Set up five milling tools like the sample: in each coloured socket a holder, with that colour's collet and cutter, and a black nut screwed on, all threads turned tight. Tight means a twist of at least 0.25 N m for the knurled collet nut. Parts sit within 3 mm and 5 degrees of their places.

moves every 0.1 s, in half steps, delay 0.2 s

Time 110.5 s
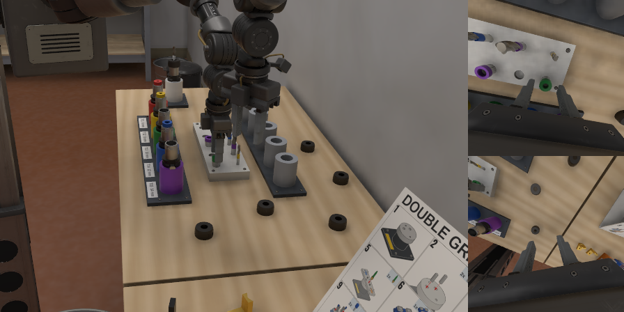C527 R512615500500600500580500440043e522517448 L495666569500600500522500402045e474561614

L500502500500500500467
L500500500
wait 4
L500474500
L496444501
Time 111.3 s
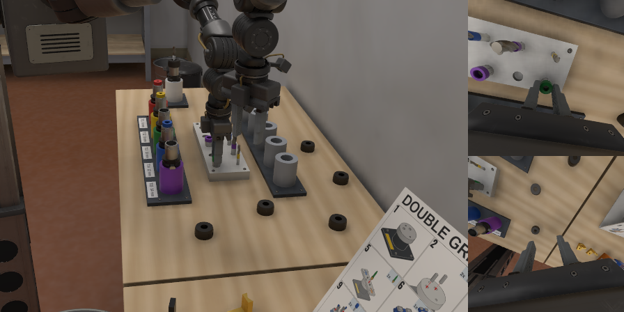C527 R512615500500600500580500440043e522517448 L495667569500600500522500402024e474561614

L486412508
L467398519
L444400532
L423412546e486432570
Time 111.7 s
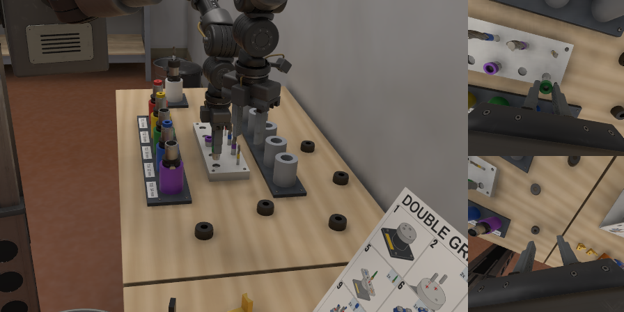C527 R512615500500600500580500440043e522517448 L493651571500600500522500402024e474551620

Re500498500 L407430554e479444570
L400444557e476454571
Re501500502 L396460559e472470566
L399472560e470478563
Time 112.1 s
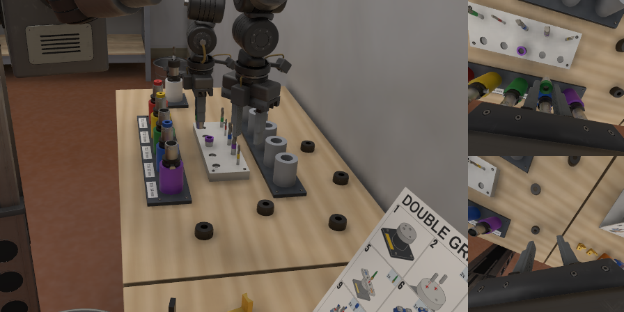C527 R512615500500600500580500440043e522517448 L478637579501600500522500402024e471539635

L416488549
L440500533
L466504517
hold
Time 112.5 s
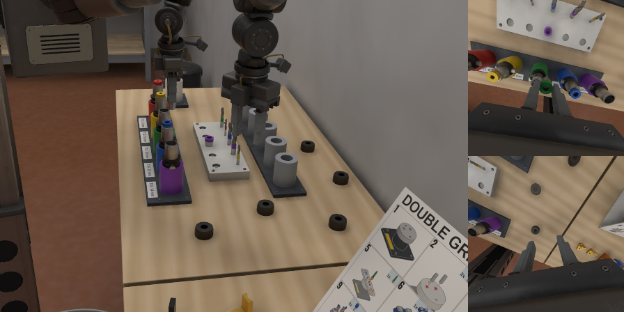C527 R511615500500600500580500440043e522517448 L460632590501600500522500402024e466537645

hold
L500500500
hold
hold
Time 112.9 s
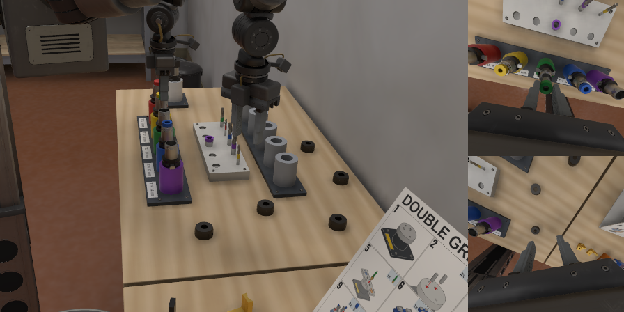C527 R512615500500600500580500440043e522517448 L457633592500600500522500402024e465537645

hold
L498500501
hold
hold
hold
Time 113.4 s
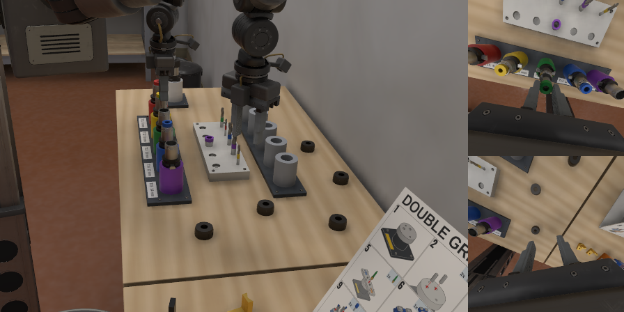C527 R512615500500600500580500440043e522517448 L457633592500600500522500402024e465537645

L501520502
L501540502
L501544502
L500532500
L500518500
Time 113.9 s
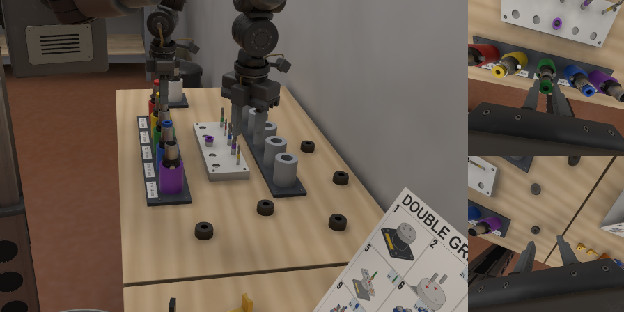C527 R512615500500600500580500440043e522517448 L457638592500600500522500402024e465543646

L499508498500500500512
hold
hold
hold
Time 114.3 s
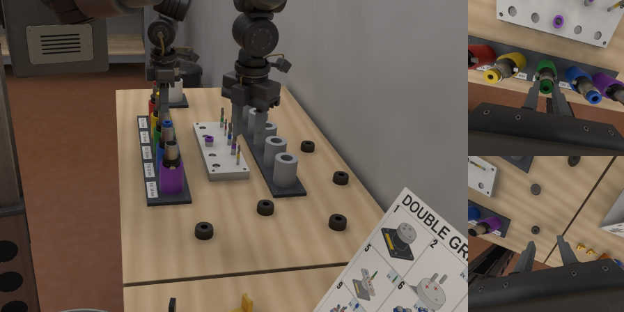C527 R512615500500600500580500440043e522517448 L457642592500600500522500402035e465546646

hold
hold
hold
hold
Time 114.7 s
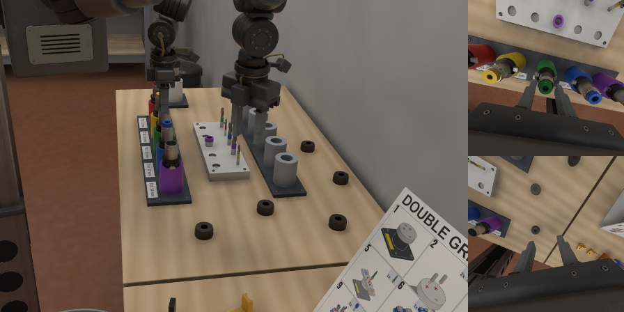C527 R512615500500600500580500440043e522517448 L457642592500600500522500402036e465546646

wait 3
R510498477 L503478501500500500503
R522496451 L511462502500500500506
R525498437 L539476507
R523502442 L569508512
R515504466 L593538520e495516508
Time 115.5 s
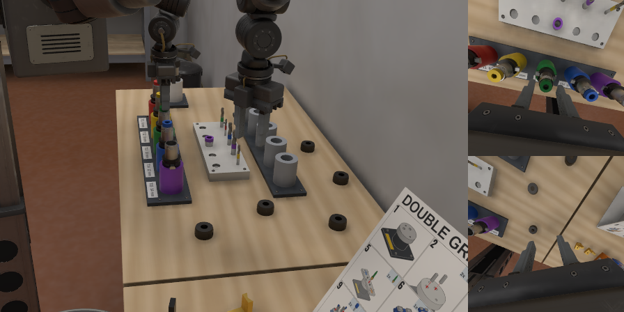C527 R515615493500600500580500440043e518519438 L461637593500600500521500402042e465541647

R507502491 L602558528e500528496
L600572528
L586576523499500498503
L559570514
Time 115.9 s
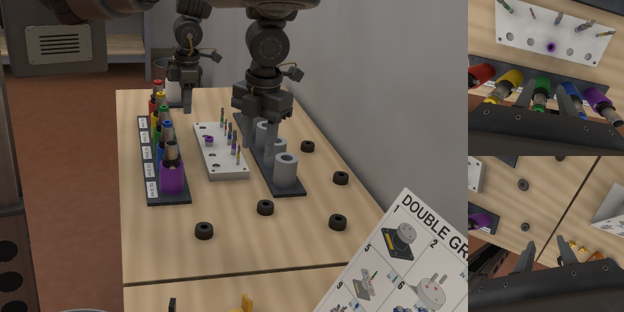C527 R517615488500600500580500440043e516520433 L478645596499600500522500402042e465546646

L534556506
L513532501
L504512500
hold
